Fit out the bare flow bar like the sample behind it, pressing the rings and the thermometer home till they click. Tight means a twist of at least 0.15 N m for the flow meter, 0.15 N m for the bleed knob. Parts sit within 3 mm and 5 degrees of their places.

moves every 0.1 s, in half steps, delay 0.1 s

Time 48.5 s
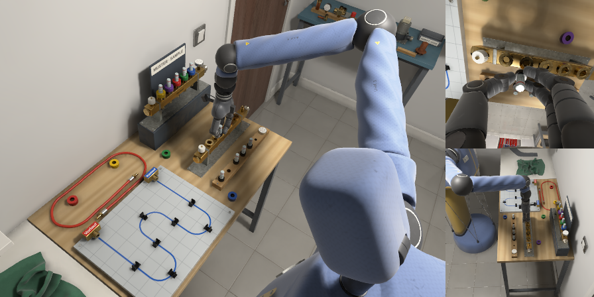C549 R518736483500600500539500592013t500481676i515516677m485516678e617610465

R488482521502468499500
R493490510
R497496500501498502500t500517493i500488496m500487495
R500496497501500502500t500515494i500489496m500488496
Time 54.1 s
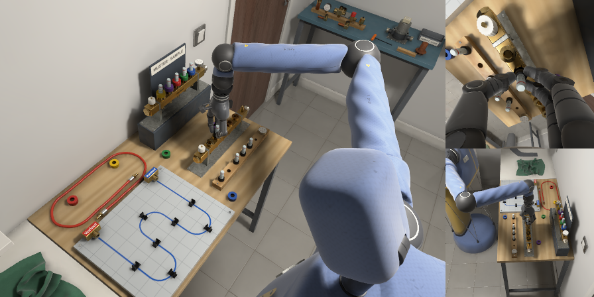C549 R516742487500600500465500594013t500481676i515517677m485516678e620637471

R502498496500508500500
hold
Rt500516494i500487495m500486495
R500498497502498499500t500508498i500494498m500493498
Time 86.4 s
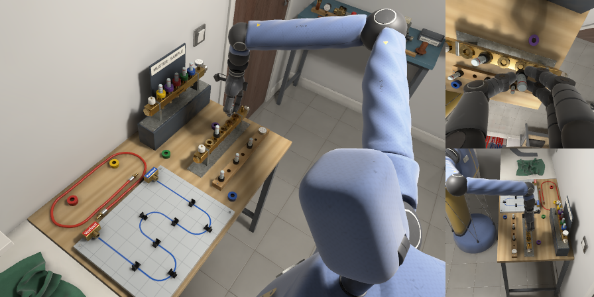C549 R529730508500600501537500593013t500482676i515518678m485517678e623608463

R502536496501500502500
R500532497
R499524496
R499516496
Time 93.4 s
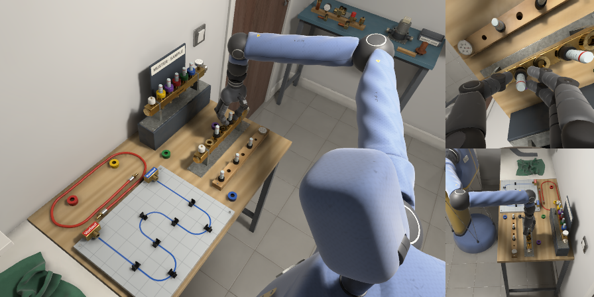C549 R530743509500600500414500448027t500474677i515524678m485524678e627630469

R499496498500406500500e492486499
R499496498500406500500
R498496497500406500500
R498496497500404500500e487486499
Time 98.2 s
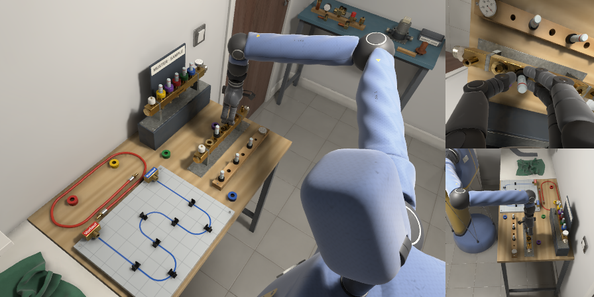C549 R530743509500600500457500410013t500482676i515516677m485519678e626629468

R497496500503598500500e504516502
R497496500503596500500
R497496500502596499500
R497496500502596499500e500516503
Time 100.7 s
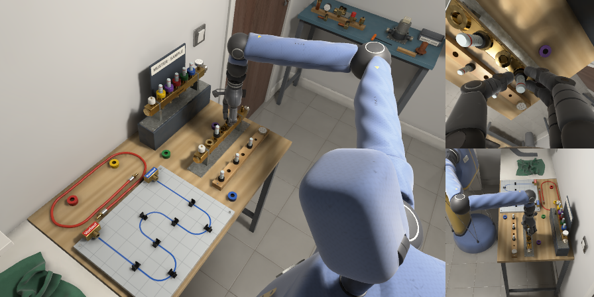C549 R530743508500600500481500598021t500477676i515519677m485522678e628637470

R502496499500404500500t500499500i500503500
R502494499500404500500i500503500
R502496499500404500500i500502501e497492500
R502496499500404500500
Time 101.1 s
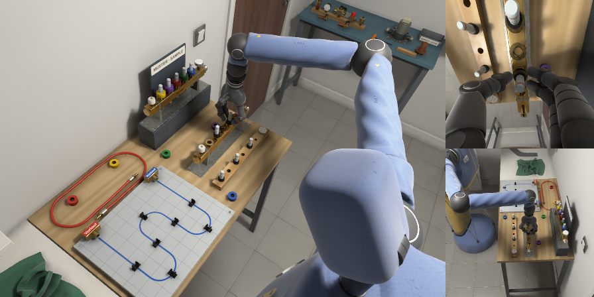C549 R530743508500600500421500561026t500475677i515522677m485524678e628635469

R500496497500404500500m500501500e494488499
R499496498500406500500
R500496500500404500500e490488500
R500496500500404500500
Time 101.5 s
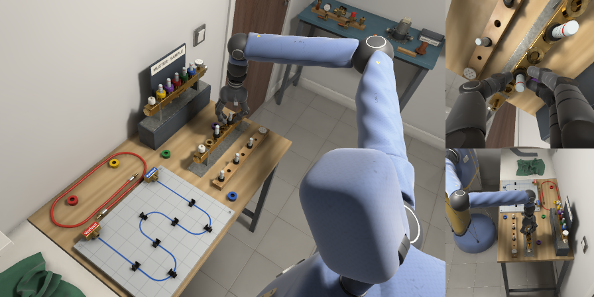C549 R530743509500600500400500502027t500474677i515524678m485524678e627632469

R500496500500406500500e492486499
R499496498500404500500
R499496498500404500500
R499498498500406500500e487486499
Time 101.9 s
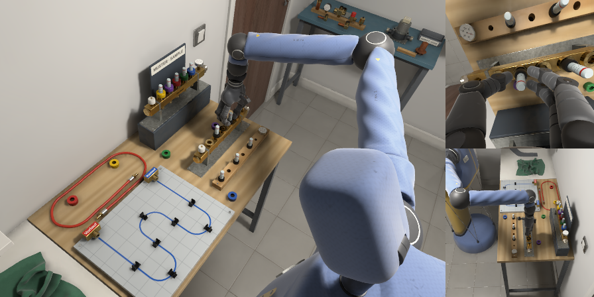C549 R530743509500600500430500429027t500474677i515524678m485524678e626628468

R498496497500406500500
R496494495500404500500
R498496497500404500500e487488499
R499496498500404500500
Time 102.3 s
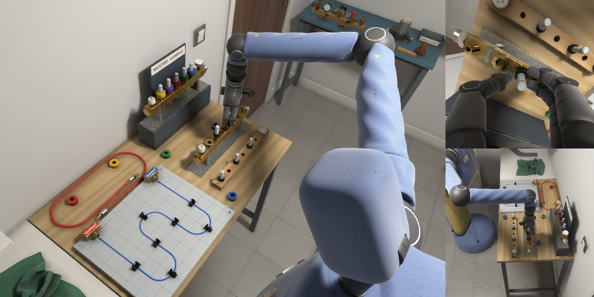C549 R529743509500600500495500400027t500474677i515524678m485525678e624625468

R498496497500404500500
R499498496500406500500e490484497
R499496496500406500500
R498494494500404500500
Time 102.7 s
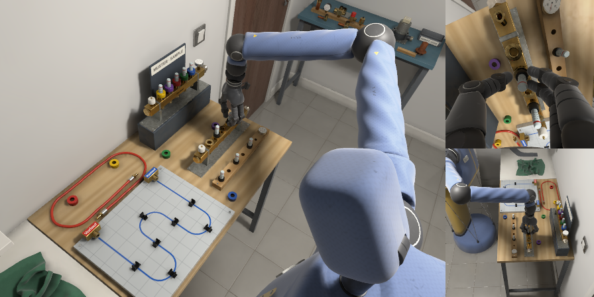C549 R529743509500600500562500422027t500474677i515524678m485525678e622620467

R498496494500402500500e488482497
R499496496500400500500
R499496496500400500500e485480496
R499496496498400501500
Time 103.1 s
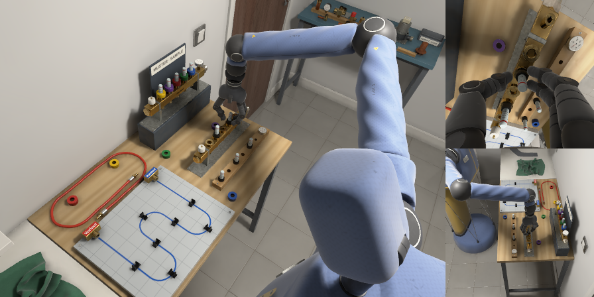C549 R529743509500600500599500484027t500474677i515524678m485525678e620615466

R501496494500400500500e486478495
R502496496500402500500
R501494494500400500500
R501496494500400500500e485478493
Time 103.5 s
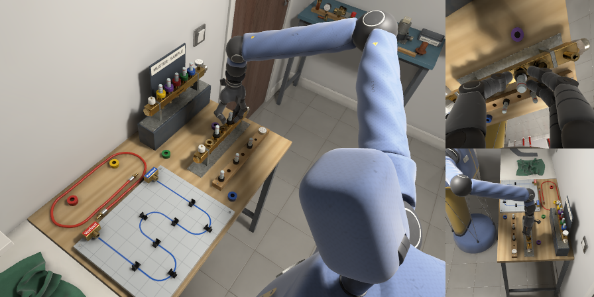C549 R529743509500600500583500556027t500474677i515524678m485525678e618610464

R502496496500420500500
R502496496500460500500
hold
R500496497500500500500
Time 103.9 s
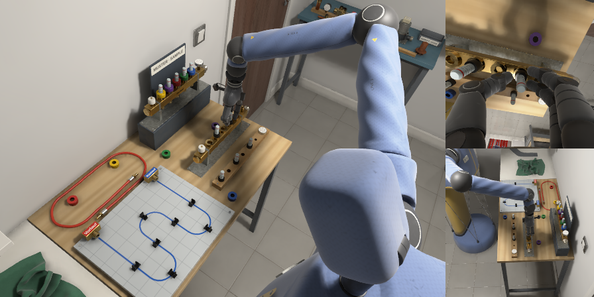C549 R529743508500600500540500592027t500474677i515524678m485525678e616605463

R499496498
Rt500505500i500494500m500495500
R500496497500502500500e499514506
Rt500505500i500494500m500495500e505520506
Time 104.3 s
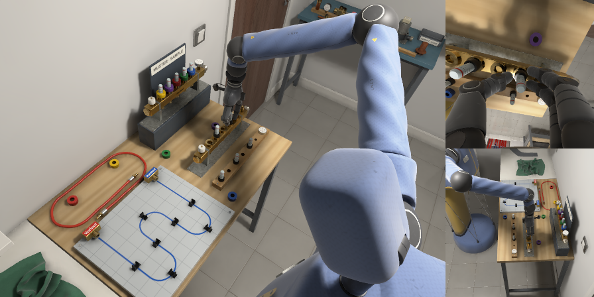C549 R529743508500600500540500592025t500475677i515523678m485524678e616605463

R500498497500504500500t500501500i500494500m500495500
R499498496500508500500t500499500i500494500m500495500
R499498496500510500500i500498500m500500499
R499498496500522500500t500508498i500496498m500495498
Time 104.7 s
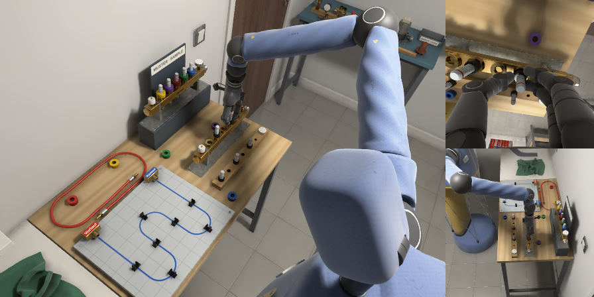C549 R529743508500600500543500590017t500478677i515516679m485519679e617607464

R498498497500544500500t500515494i500490495m500490496
R498498497500566500500t500520491i500485493m500484494
R499496498500586500500t500518492e504526509
R497496500502598499500m500484494
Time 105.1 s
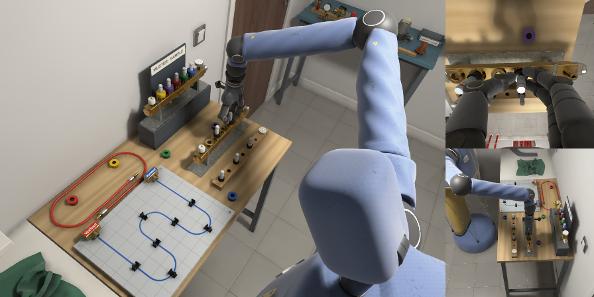C549 R529743508500600500569500572013t500481676i515515678m485519678e618611464

R497496500502600499500
R497496500501600502500t500517493e506530508
R497496500501600502500
R497496500501598502500
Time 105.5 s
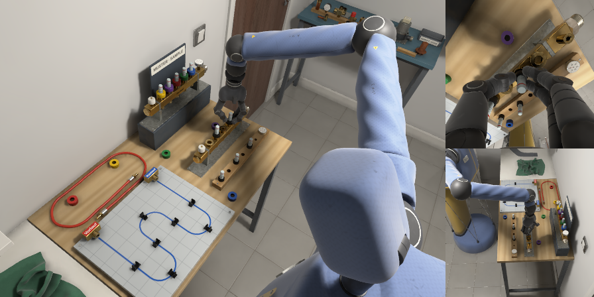C549 R529743509500600500600500506013t500481676i515514677m485519678e620616466

R498496501500596500500e503526508
R498496501502596499500
R497496500502596499500
R497496500501596502500e506524505
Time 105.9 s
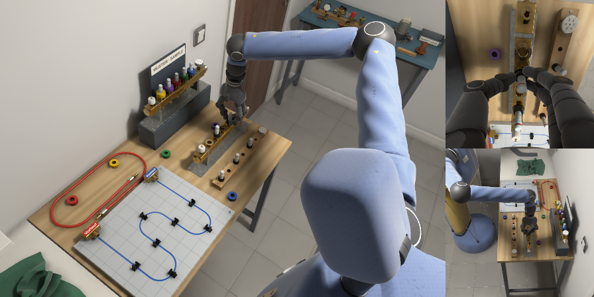C549 R529743510500600500578499437013t500482676i515515677m485519678e622620467

R498496501501596502500
R498496501503596500500
R498496501503596500500e501520504
R498496501503596500500
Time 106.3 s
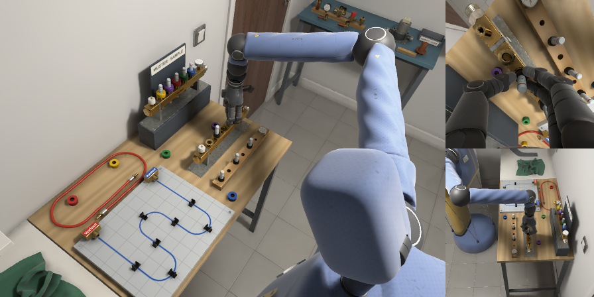C549 R530743510500600500517500401013t500482676i515515678m485520678e624625468

R497496500501596502500m500482493
R497496500500596500500e502520503
R498496501502596499500
R497496500502598499500
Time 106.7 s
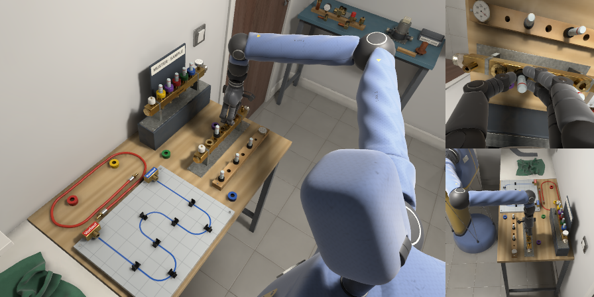C549 R530743509500600499455499411013t500482676i515515678m485519678e626629468

R497496500503598500500e502516503
R498496501503596500500
R498496501503596500500
R497496500501598502500e500518503
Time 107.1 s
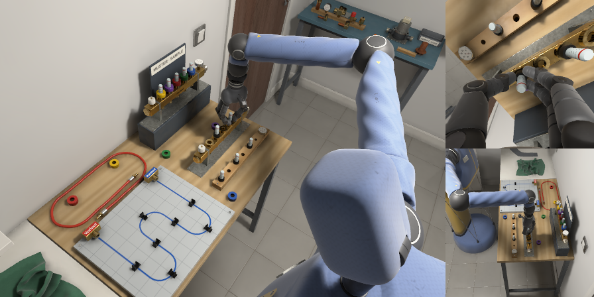C549 R531743509500600500404500472013t500482676i515515677m485519678e627632469

R497496500500596500500
R497496500502596499500e495516504
R497496500502596499500
R499496498503598500500i500487495m500484494e501512502
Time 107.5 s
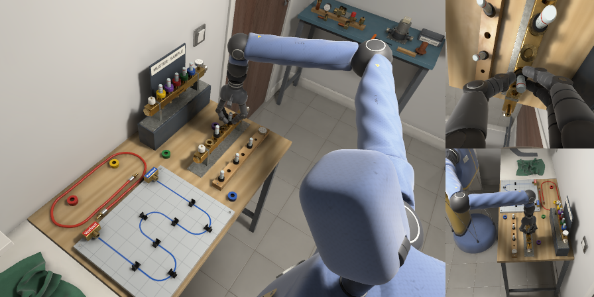C549 R530743508500600499406500534013t500481676i515514677m485518677e628635469

R499496498501598502500
R499496498500596500500
R499496498500596500500e492512503
R498496497502594499500
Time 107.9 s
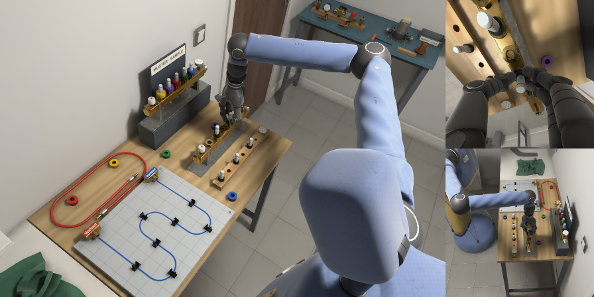C549 R530743508500600499461500592013t500481676i515514677m485518677e628638470

R498496497502564499500
hold
R500496497501504502500
hold
